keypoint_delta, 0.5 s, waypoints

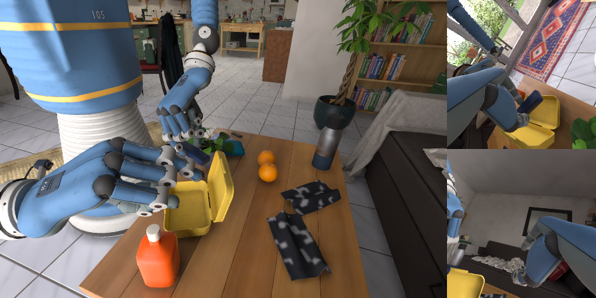R -77 271 295, 83 48 27, 53 -84 -14, 43, tips 26 27 198, 26 123 200, 11 70 120, -18 65 106. L -95 334 555, 25 95 -18, 66 -3 75, 17, tips 28 -47 197, 28 -107 200, 11 -72 101, -19 -69 90. Camera 971, 1 53 85, 100 -2 0

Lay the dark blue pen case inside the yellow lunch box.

R500500500498503500502496499t501500500i500500500m500500500r500500499 L493596449478503475493501504t500487497i501514497m500500500r500500500
